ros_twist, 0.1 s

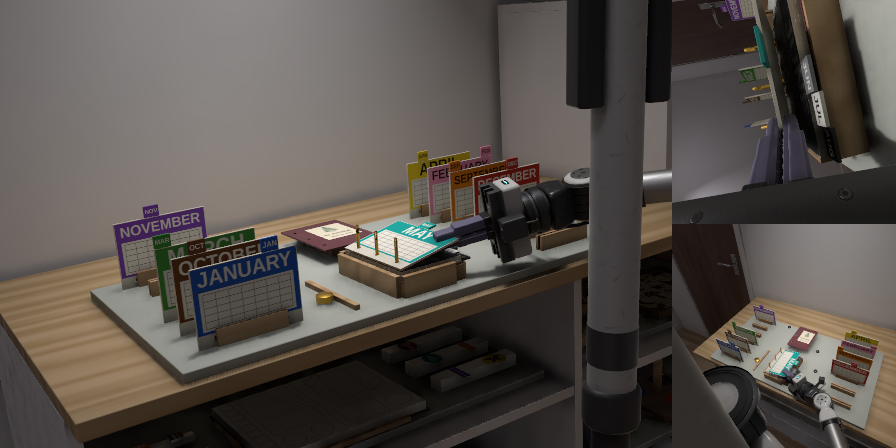R 519 205 73, 4 98 -19, 7 -19 -98, 2. Base. Camera -604 544 418, 95 -16 -26, -18 -98 -8

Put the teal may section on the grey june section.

twist: {linear: {x: 0.000, y: 0.000, z: 0.000}, angular: {x: 0.00, y: 0.00, z: 0.00}}
gripper: {position: 0.013}
cmd_vel: {linear: {x: 0.000, y: 0.000}, angular: {z: 0.00}}
